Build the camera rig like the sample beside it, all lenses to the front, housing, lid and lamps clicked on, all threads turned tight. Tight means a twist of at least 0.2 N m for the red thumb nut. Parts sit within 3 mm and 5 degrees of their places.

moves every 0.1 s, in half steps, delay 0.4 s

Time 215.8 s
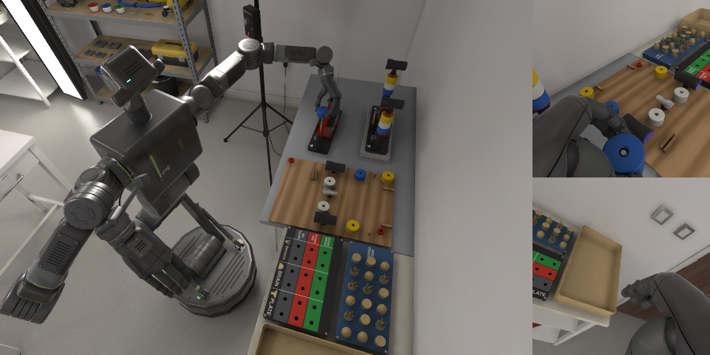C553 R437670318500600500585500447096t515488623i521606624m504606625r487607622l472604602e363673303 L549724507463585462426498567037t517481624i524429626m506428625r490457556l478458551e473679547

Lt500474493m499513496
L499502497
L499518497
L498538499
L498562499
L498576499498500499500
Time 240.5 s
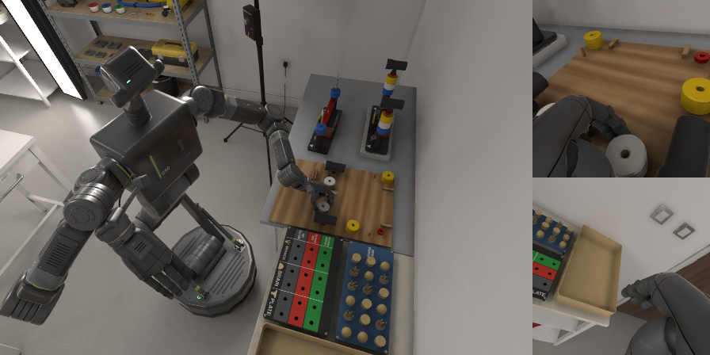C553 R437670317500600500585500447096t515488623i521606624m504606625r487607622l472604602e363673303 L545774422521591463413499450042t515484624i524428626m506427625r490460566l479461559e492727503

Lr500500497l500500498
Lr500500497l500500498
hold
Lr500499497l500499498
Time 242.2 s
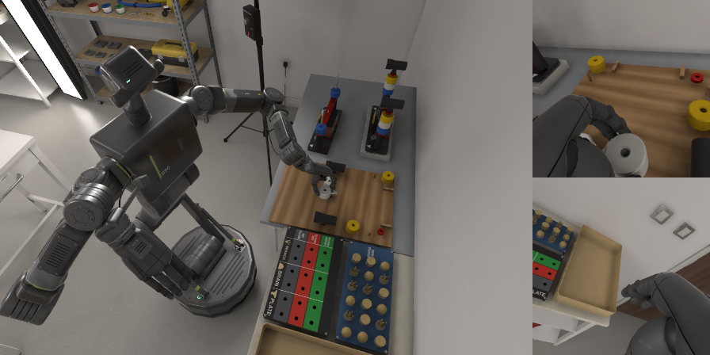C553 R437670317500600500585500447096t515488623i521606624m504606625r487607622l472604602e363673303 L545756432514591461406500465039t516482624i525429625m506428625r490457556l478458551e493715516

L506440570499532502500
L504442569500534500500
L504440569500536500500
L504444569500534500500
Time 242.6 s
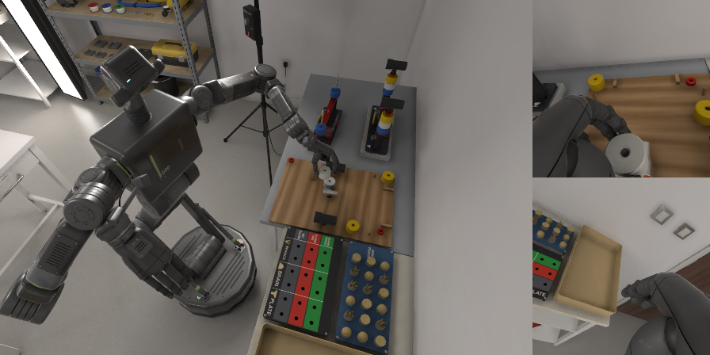C553 R437670317500600500585500447096t515488623i521606624m504606625r487607622l472604602e363673303 L546744446504591458401500489039t516482624i525429625m506428625r490457556l478458551e487699534

L506448570500534500500
L506452570500536500500
L505454572499538502500
L503458571499538502500
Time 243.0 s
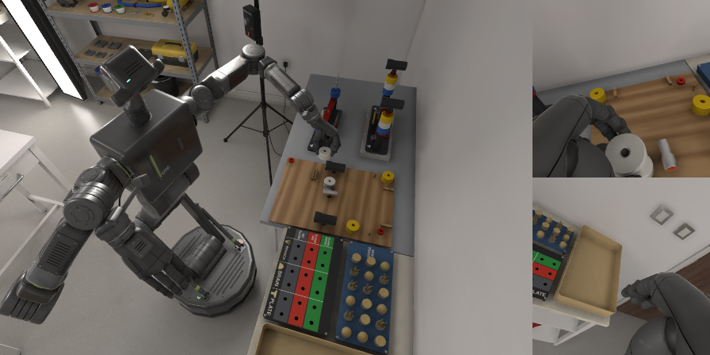C553 R437670317500600500585500447096t515488623i521606624m504606625r487607622l472604602e363673303 L547732461494591459401499513039t516482624i525429625m506428625r490457556l478458551e477683545

L503460571500538500500
L505460572500538500500
L503460571500538500500
L503460571500538500500
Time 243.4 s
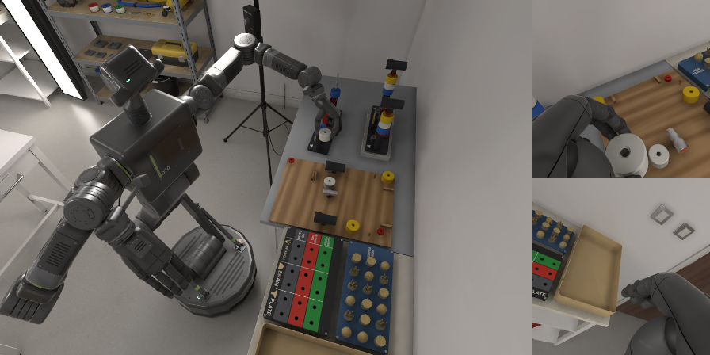C553 R437670317500600500585500447096t515488623i521606624m504606625r487607622l472604602e363673303 L548722476483591461407499537039t516482624i525429625m506428625r490457556l478458551e470674549

L505460572500540500500
L504468564502536501500
L503478557502532501500
L502496541502524501500
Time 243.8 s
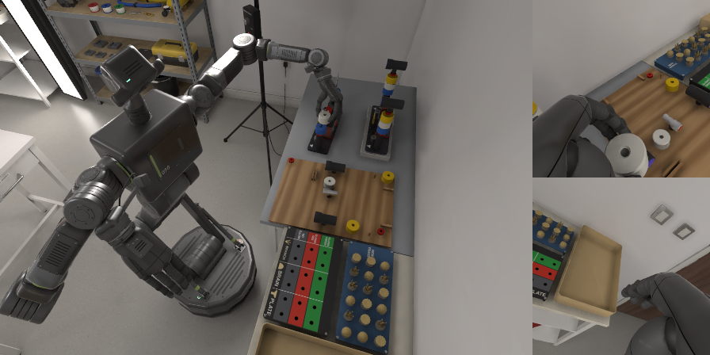C553 R437670318500600500585500447096t515488623i521606624m504606625r487607622l472604602e363673303 L548714492474591467421500561039t516482624i525429625m506428625r490457556l478458551e469674549

L499516524502514501500
L497524510502506501500
hold
hold
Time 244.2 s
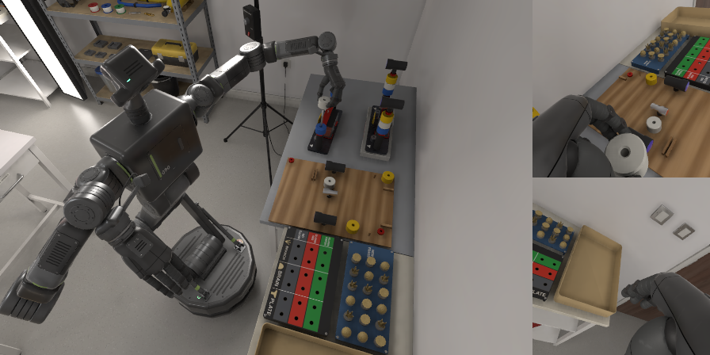C553 R437670318500600500585500447096t515488623i521606624m504606625r487607622l472604602e363673303 L549708506467591474438500578039t516482624i525429625m506428625r490457556l478458551e476680545

hold
hold
hold
L499498497
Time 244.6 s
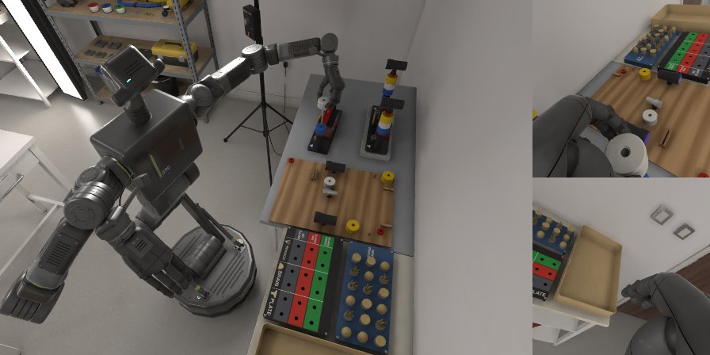C553 R437670318500600500585500447096t515488623i521606624m504606625r487607622l472604602e363673303 L549711508465591476441499581039t516482624i525429625m506428625r490457556l478458551e478682544

L498498495
hold
hold
L499498497
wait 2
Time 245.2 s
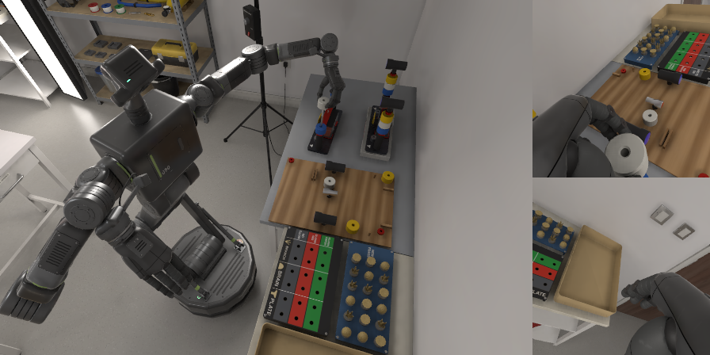C553 R437670318500600500585500447096t515488623i521606624m504606625r487607622l472604602e363673303 L549711508465591476441499581039t516482624i525429625m506428625r490457556l478458551e478682544

L499506497500500496500
L499514497502500492500
L499516497
L499514497t503473493i497514496
L498516499
L498516499
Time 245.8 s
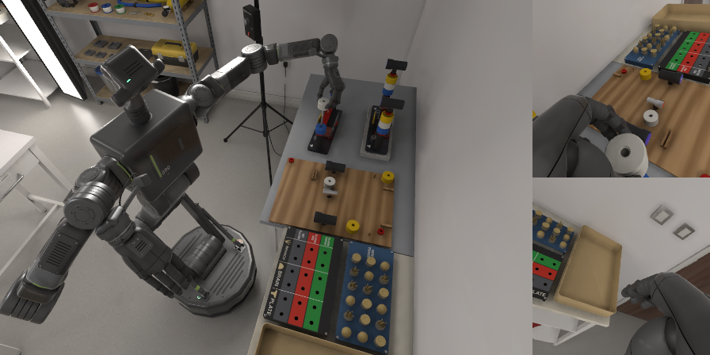C553 R437670318500600500585500447096t515488623i521606624m504606625r487607622l472604602e363673303 L549713508467591476441500581039t516482624i525429625m506428625r490457556l478458551e478682544

L501508498
hold
L499498497
hold
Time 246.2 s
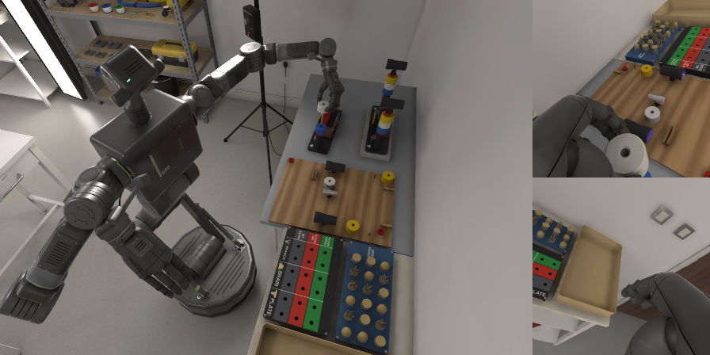C553 R437670318500600500585500447096t515488623i521606624m504606625r487607622l472604602e363673303 L549717508468592476441500581039t516482624i523429625m506428625r490457556l478458551e476681545

L498500499
L498512499
L498526499
L499534497501500498500
L499530497t501473494
L499518497
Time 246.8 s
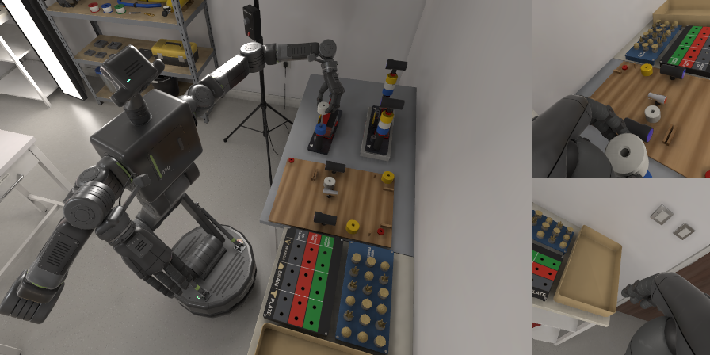C553 R437670318500600500585500447096t515488623i521606624m504606625r487607622l472604602e363673303 L549718508469592476441501581039t517482624i523429625m506428625r490457556l478458551e476681545

hold
hold
hold
L498512499
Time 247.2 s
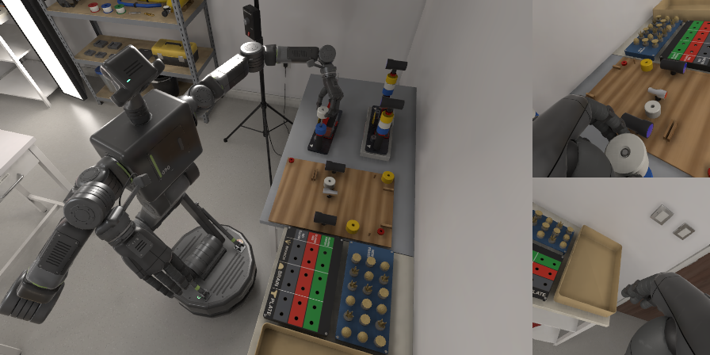C553 R437670318500600500585500447096t515488623i521606624m504606625r487607622l472604602e363673303 L549724508469592477441501581039t517482624i523429625m506428625r490457556l478458551e476681546

L498528499
L498542499
L499548497
L499546497
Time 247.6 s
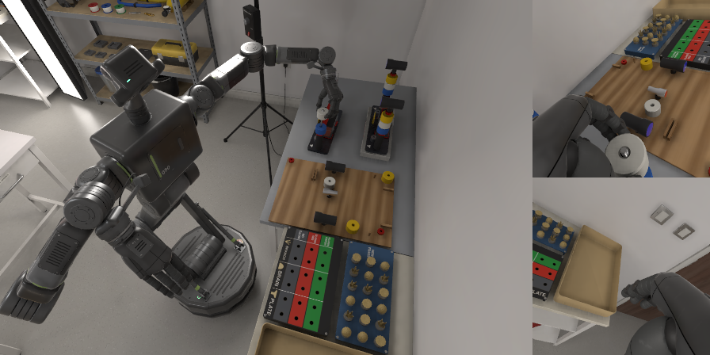C553 R437670318500600500585500447096t515488623i521606624m504606625r487607622l472604602e363673303 L549725507469592476441501581039t516483625i523429625m506428625r490457556l478458551e476681546

L499536497499500497500t500473493i499513497
L499524497
L498514499t500479496i499510498m500510497
Lt501493499i499503499m500504499
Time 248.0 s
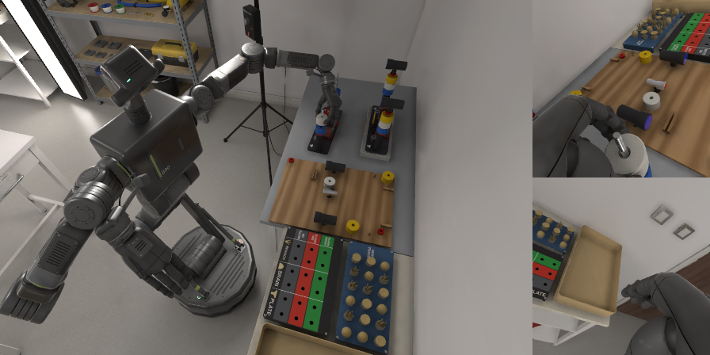C553 R437670318500600500585500447096t515488623i521606624m504606625r487607622l472604602e363673303 L549735507469592476441501581039t516483625i523429625m506428625r490457556l478458551e476682545

L498500499t501501500i499500500m500499500
Lt500501500i499499500m500499500
Lt500502500i500498500m500498500
Lt500502500i500498500m500498500
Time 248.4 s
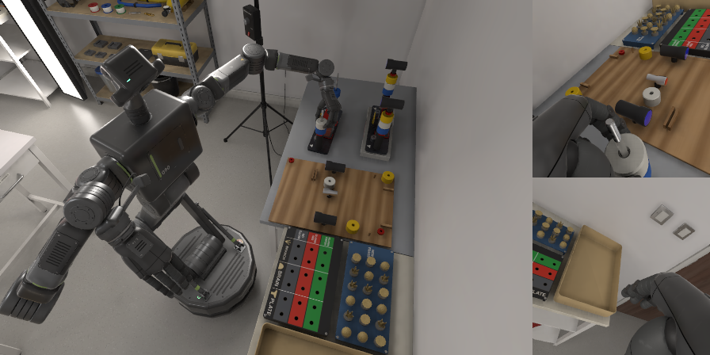C553 R437670318500600500585500447096t515488623i521606624m504606625r487607622l472604602e363673303 L549739507470592476441502581039t516483625i524429625m506428625r490457556l478458551e476683545

Lt500505500i500494500m500494500r500501501l500501501
L499496497t499506500i500491500m500491500r500500503
Lt499504500i500492500r500501504l501502505
Lt499501500r500503504l501501504
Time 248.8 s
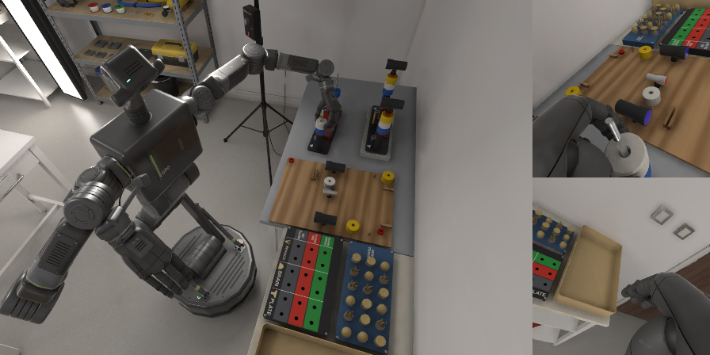C553 R437670318500600500585500447096t515488623i521606624m504606625r487607622l472604602e363673303 L549739507470592476441502581044t516485625i523427625m506426626r490457556l478458551e476683545

Lr500502505
L498486499r500500504l500500502
L498464499r500500504
L499434497t500502500i500497500m500497500r500500502l500500502
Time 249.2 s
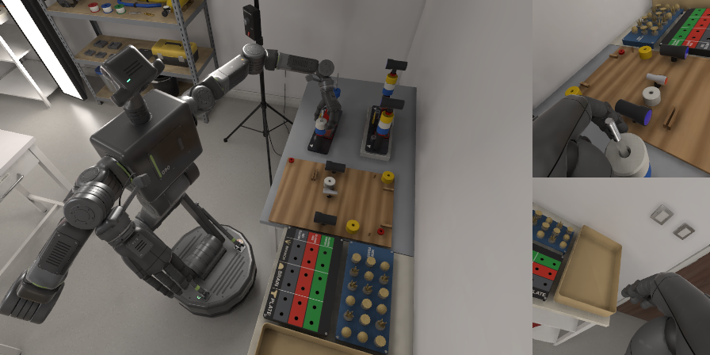C553 R437670318500600500585500447096t515488623i521606624m504606625r487607622l472604602e363673303 L549739507470592476441502581058t516491625i523418625m506417626r490458559l478460554e476683545

L499408497r500500502
L499402488r500500501l500500502
L499412475504498497500
L502442452507496495500
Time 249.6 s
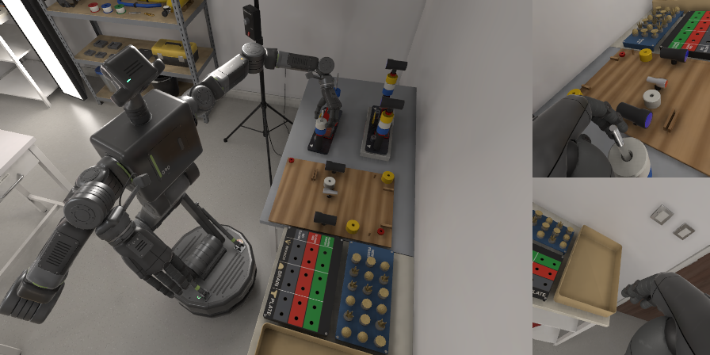C553 R437670318500600500585500447096t515488623i521606624m504606625r487607622l472604602e363673303 L549735508470592476441502581059t515490625i523417625m506417626r490460565l478461557e476682545

L505474431510492489500l501500501
L507506414511490487500
L507526405512490486500
L507540401512490484500
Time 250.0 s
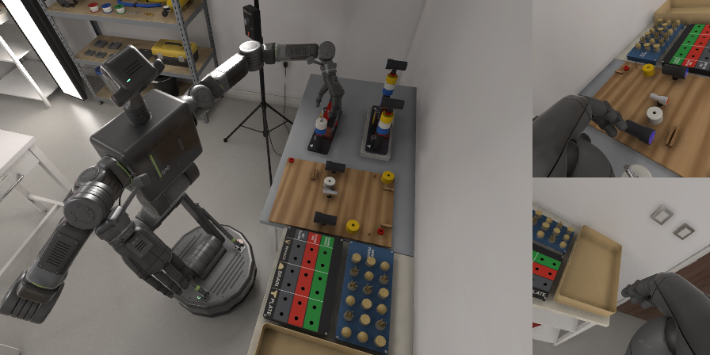C553 R437670318500600500585500447096t515488623i521606624m504606625r487607622l472604602e363673303 L550717504472593477440501580063t515492625i523414625m506414625r490460566l478461559e475680546

L506548402512490484500
L506552407512490486500
L507560410511490487500e534532472
L507570414512490488500
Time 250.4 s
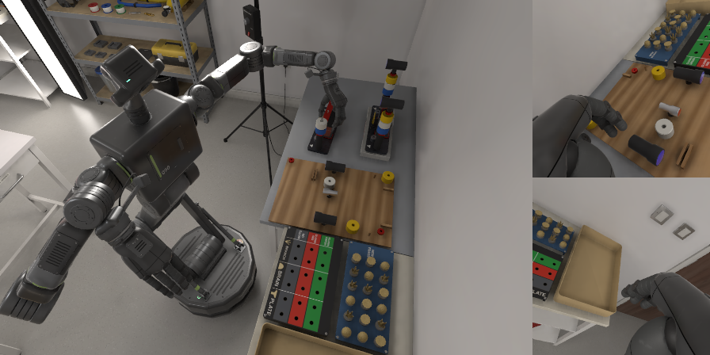C553 R437670317500600500585500447096t515488623i521606624m504606625r487607622l472604602e363673303 L551719487482597484435500576063t515492625i523414625m506414625r490460566l479461559e476681545

L505576422512492488500
L502586432510492489500
L504590442509494491500
L502590454508496493500
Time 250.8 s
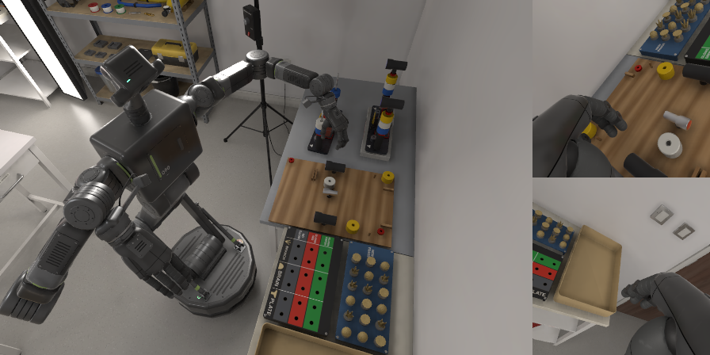C553 R437670317500600500585500447096t515488623i521606624m504606625r487607622l472604602e363673303 L553731468492599492430500571063t515492625i523414625m506414625r490460566l479461559e481687541

L503578477
L500554496501498498500
L497524501
hold
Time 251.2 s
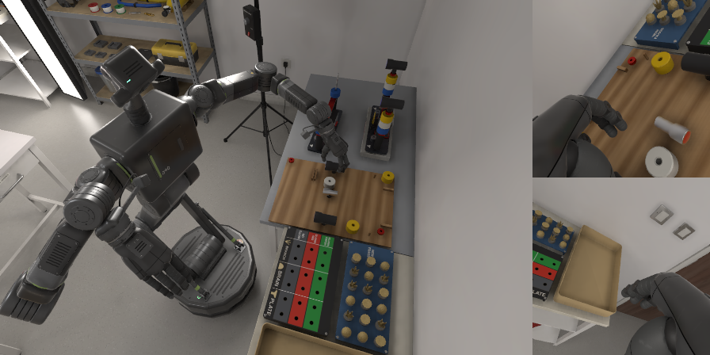C553 R437670317500600500585500447096t515488623i521606624m504606625r487607622l472604602e363673303 L555750454499600499427500568063t515492625i523414625m506414625r490460566l479461559e488696533

hold
hold
hold
hold
